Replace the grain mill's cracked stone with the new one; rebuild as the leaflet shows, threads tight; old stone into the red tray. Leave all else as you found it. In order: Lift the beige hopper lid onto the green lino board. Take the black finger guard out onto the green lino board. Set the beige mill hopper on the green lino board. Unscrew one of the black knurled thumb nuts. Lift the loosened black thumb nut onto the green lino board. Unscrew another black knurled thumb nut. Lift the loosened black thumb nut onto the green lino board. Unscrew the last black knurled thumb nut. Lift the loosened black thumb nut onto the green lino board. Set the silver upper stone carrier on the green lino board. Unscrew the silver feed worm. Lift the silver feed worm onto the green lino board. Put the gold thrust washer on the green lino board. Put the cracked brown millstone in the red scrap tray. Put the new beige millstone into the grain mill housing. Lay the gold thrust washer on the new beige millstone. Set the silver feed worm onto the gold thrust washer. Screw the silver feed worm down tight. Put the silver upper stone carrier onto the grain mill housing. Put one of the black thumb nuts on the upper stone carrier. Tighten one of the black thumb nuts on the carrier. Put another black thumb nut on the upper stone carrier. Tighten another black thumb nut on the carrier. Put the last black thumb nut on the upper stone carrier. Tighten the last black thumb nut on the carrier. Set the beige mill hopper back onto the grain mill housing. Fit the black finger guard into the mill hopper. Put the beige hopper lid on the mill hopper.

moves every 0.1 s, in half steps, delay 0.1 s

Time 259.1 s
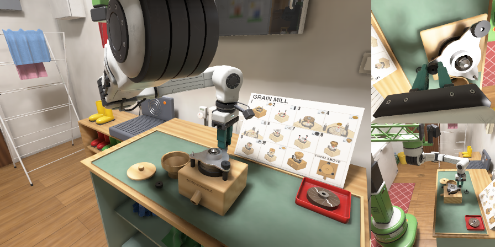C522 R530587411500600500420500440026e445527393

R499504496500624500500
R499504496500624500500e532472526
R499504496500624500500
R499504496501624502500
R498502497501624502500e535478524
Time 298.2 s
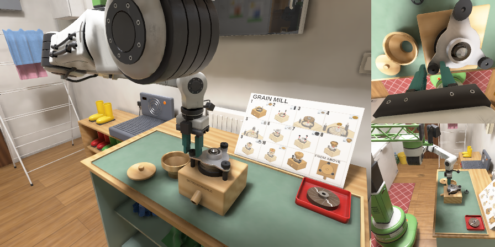C522 R502587399500600500582500443035e420504380

R499502498502436499500
R498500497500406500500
R498500497500388500500
R497500500500380500500
R499500498500378500500
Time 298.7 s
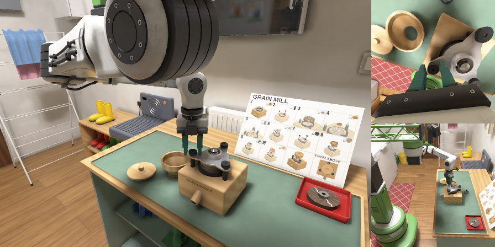C522 R502587399500600500599500513035e419513377

R499500498500378500500
R499500498500378500500
R498500497500378500500
R496502498500378500500e530554507
R499502498500378500500
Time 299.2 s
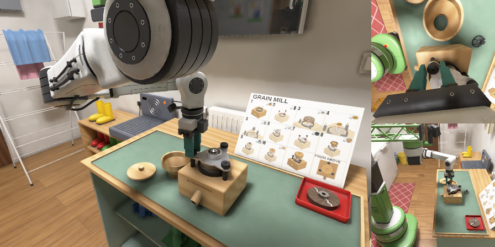C522 R502587399500600500532500595035e419526372

R499500498500378500500
R499500498500378500500
R496500498500378500500
R499500498500380500500
R499500498500380500500e546560501
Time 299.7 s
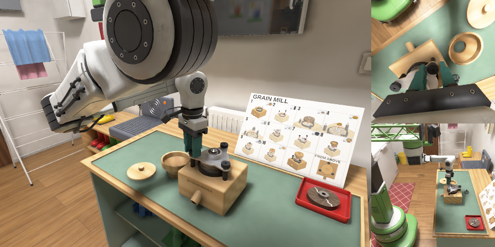C522 R502587399500600500429500571035e423541365

R499502498500378500500
R498502497500378500500
R498500497500378500500e555562496
R499500498500378500500
R499500498500378500500e546536508
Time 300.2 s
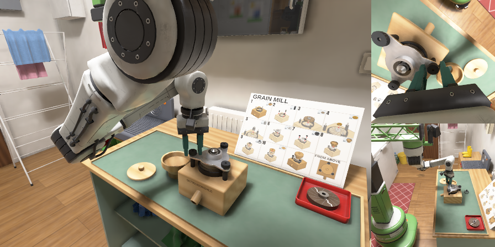C522 R502587399500600500405500468035e431557358

R498502497500382500500e527510520
R496500498500398500500e510488530
R499500498500418500483e503478538
R497500500500452500500
Re514494529
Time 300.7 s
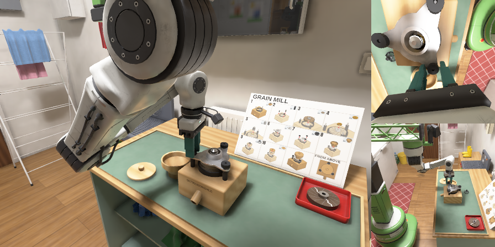C522 R502587399500600500466500406035e431556359

hold
hold
hold
R499500498502504499500e516494528
R499500498502530499500e495456546
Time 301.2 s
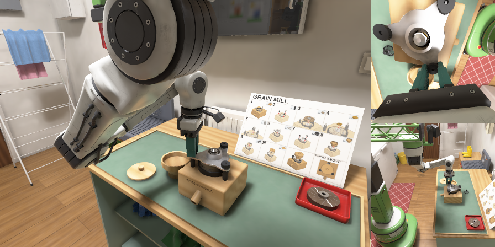C522 R502587399500600500469500405026e430555359

R499500498502562499500e478418567
R499500498502592499490e482414569
R499500498502612499500
R499500498502620499500
R499500498502622499500e512446553
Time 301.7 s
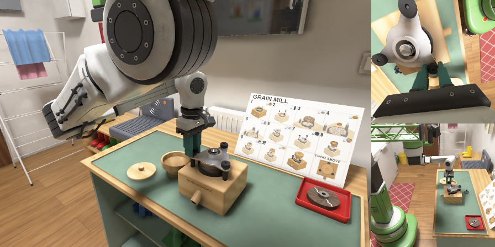C522 R502587399500600500414500450026e421536368

R499500498502622499500
R498500497502622499500
R498500497502618499500
R498500497502614499500
R498500497500614500500
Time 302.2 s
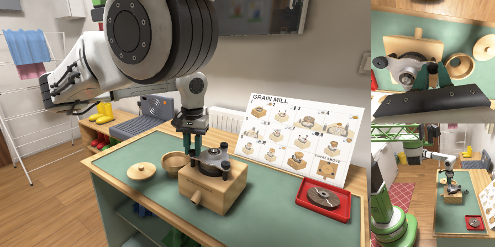C522 R502587399500600500416500554026e419522374

R498500497500618500500
R498500497500620500500
R496500498502622499500
R496500498502622499500
R496500498501622502500
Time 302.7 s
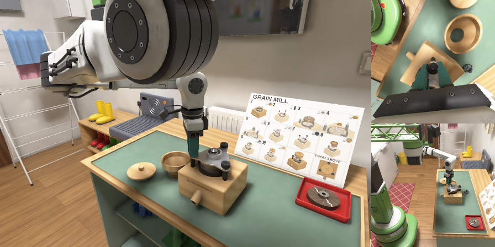C522 R502587399501600500508500600026e419512378

R497500500501618502500
R497500500503614500500e531500532
R497500500502612499500e530510527
R497500500502614499500e530510527
R497500500502616499500
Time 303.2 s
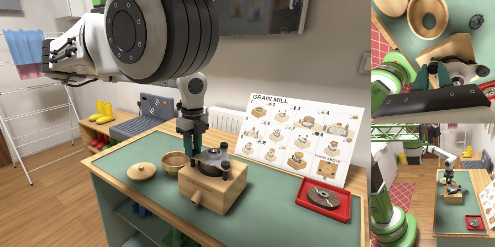C522 R502587399500600500591500542026e420507380

R497500500502616499500e530510527
R497500500502610499500e526524521
R498500501502594499500
R498500501502566499510e527522522
R500500500502532499500
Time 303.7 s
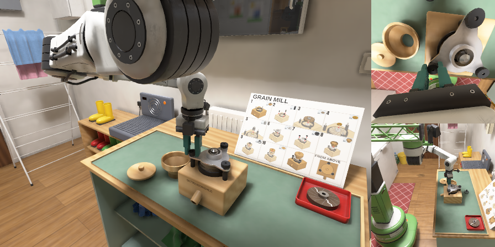C522 R502587399499600500587500450026e420506380

R500500500502510499500
hold
hold
hold
R498500497499484498500
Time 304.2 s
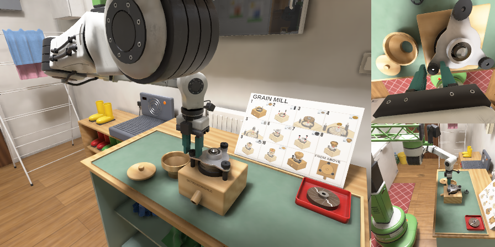C522 R502587399500600500582500443036e420507380

R496500498499456498500
R497500500500426500500
R499500498500400500500
R499502498500384500500
R499502498500378500500
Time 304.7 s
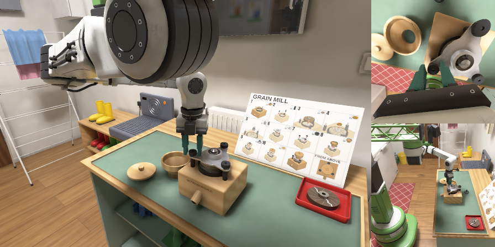C522 R502587399500600500600500499036e419514377

R498502497500378500500
R498500497500378500500
R499500498500378500500
R497500500500378500500
R499500498500378500500
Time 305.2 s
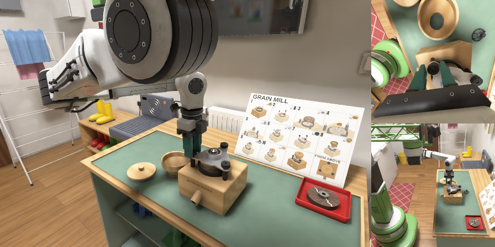C522 R502587399501600500545500590036e419528371

R499500498500378500500
R499500498500378500500
R498500497498378501500
R498502497498380501500e545558504
R499502498500380500500
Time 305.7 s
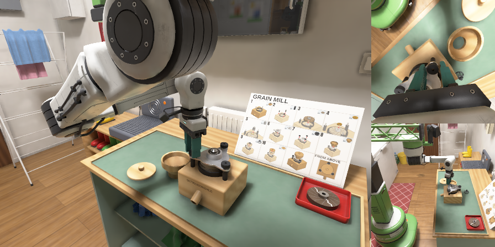C522 R502587399500600500439500580036e424543364

R499500498500378500500
R499500498500378500500
R498500497500378500500e558560497
R498502497500378500500e550544503
R497502500500378500500e535522514
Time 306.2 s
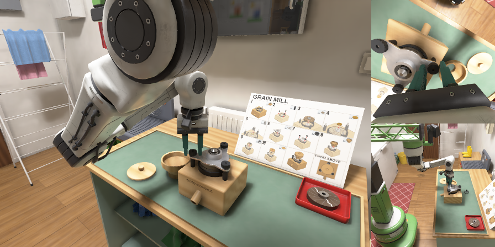C522 R502587399500600500402500481036e432558357

R497500500500378500500e524506522
R496500498500386500500e519500526
R498500497500404500500e519498526
R499500498500432500483e519498526
R499500498500468500500
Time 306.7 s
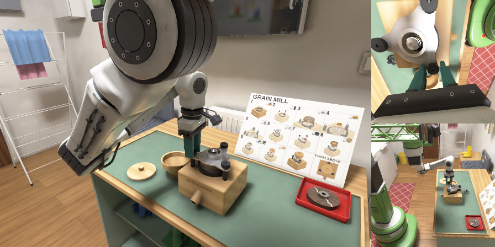C522 R502587399500600500461500408036e433559357

hold
hold
R497500500502500499500
hold
hold
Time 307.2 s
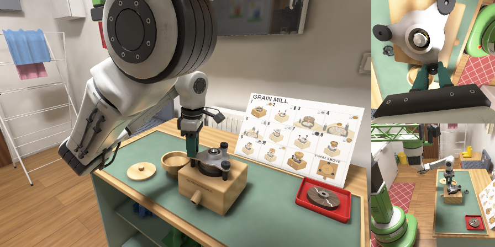C522 R502587399500600500469500405025e433559357

R497500500502500499490
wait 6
R497500500502532499500e484450552
R499500498502564499500e457396580
R497500500502584499500e466390581
R497500500502596499500
R497500500502606499500e505444554
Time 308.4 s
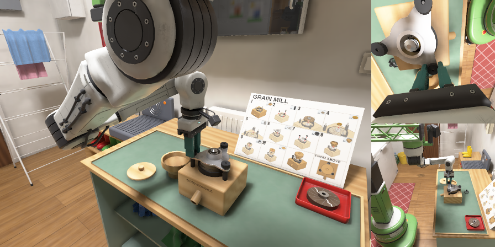C522 R502587399500600500430500429025e422540366

R497500500502614499500
R499500498502620499500
R499500498502622499500e517450552
R499500498502622499500
R497500500502622499500
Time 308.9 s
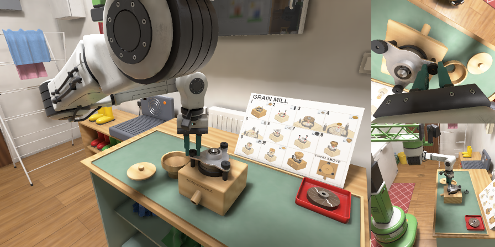C522 R502587399500600499403500526025e419525373

R497500500502622499500
R499500498502620499500e526462545
R499500498502620499500
R499500498502622499500
R499500498502622499500
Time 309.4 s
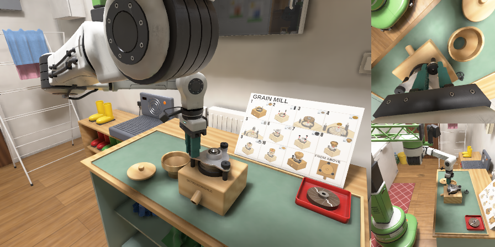C522 R502588399500600500480500598025e419512377

R499500498502620499500e534470542
R499500498502608499500e535488536
R499500498502590499500
R499500498502578499500e530512527
R499500498502576499500e527532520
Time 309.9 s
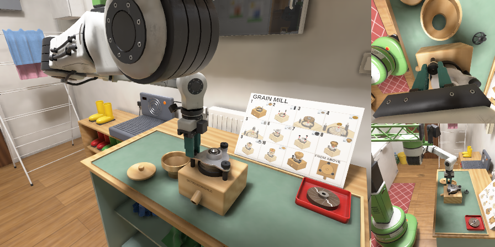C522 R502588399500600500568500573025e420506380

R499500498502576499500
R499500498502574499500
R499500498502574499500e528518524
R499500498502574499500e524530519
R499500498502564499500
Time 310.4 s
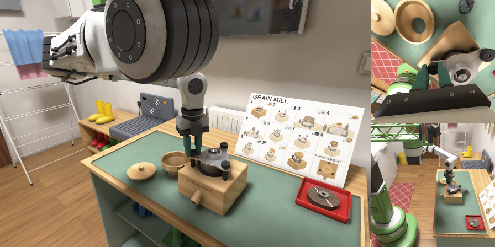C522 R502588399500600500599500514025e420508379

R499500496500476500500e532510529
hold
hold
hold
hold
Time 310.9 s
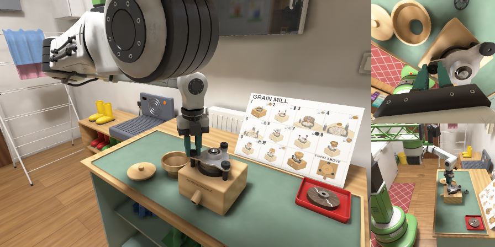C522 R502588399500600500598501518024e420507380

R499500498500498500516
hold
hold
hold
hold
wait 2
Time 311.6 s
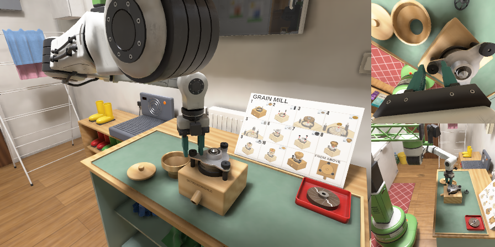C522 R502588399500600500598501518040e420507380

hold
R497488500
R497460500
R489448508500486500485e518504517
R470464530500456500500
R456490548500424500500
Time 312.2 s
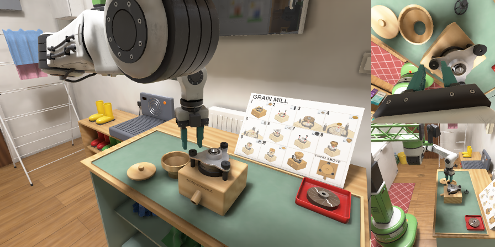C522 R500580402499600500595501532038e417505377

R451508554502400499500
R454518552502388499500
R454522552500384500500e518542511
R454524552500382500500e522540516
R454528549500382500500e525544516
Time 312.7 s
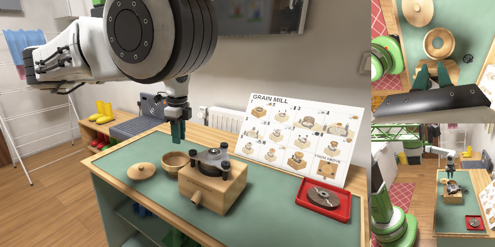C522 R488584417500600499525500597025e414513371

R454530549500384500500e529548518
R456532548501384502500e531548522
R458538547501390502500e536548525
R461548544500404500500e538546527
R469548536502430499500e539542528
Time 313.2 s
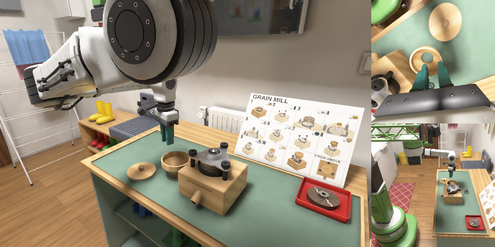C522 R477593430500600499432501573025e415523368

R483538518503466500500e537536530
R492524503501490502500e534524529
R499512498
R499506498
hold
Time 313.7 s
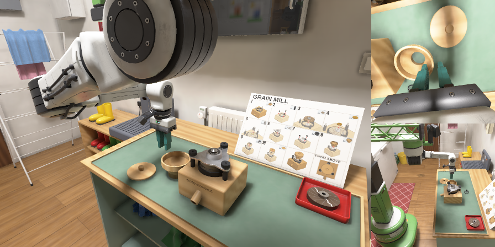C522 R475599432500600500421500561025e416527368

hold
hold
R499520496
R501540494502502499500
R501550494
R500546497
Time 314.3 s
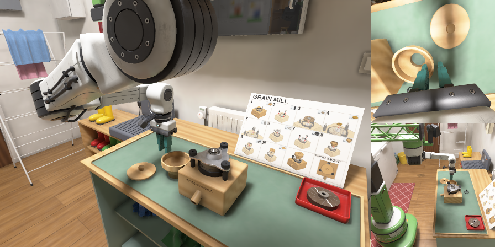C522 R476605432500600500421500562025e417531367

R500532497
R499516498500500500475
hold
hold
hold
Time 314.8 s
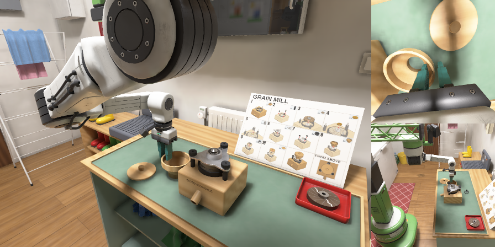C522 R476611432500600500422500562025e419533367

hold
hold
hold
hold
hold
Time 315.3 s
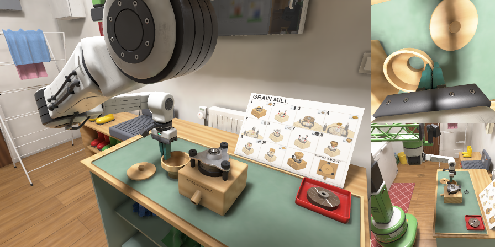C522 R476611432500600500422500562007e419533367

hold
R498488497
R498474497
R499458498e518482537
R499446498
R500424497
R502406496
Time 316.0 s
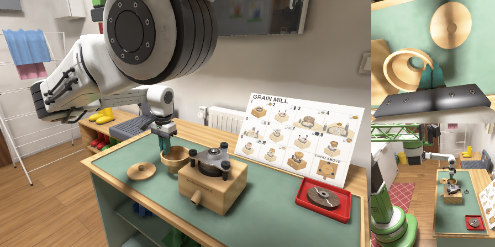C522 R476601432500600500422500562007e416526367

R510390490
R518382481e516448545
R531384472e519444548
R544392462
R563410448
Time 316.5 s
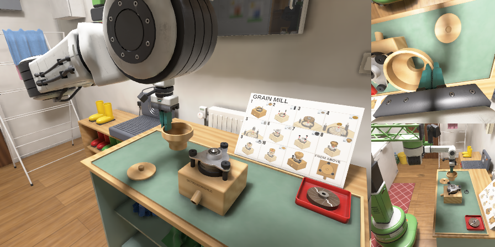C522 R481572427500600501422500562007e413512371

R576432435
R588466427e560498570
R591494424e574510575
R581524434e573528568
R562540449e568542554
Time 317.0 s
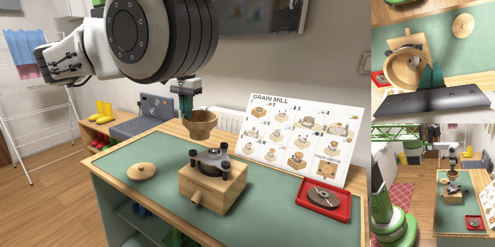C522 R502561410500600501422499562007e422511381

R533540470e550536537
R512528489
R499516498
R497508500
hold
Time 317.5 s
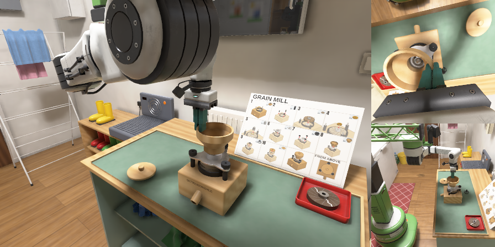C522 R509569405500600500422500562007e425515382

hold
hold
R499502498
R500506497
R500510497
R499510498
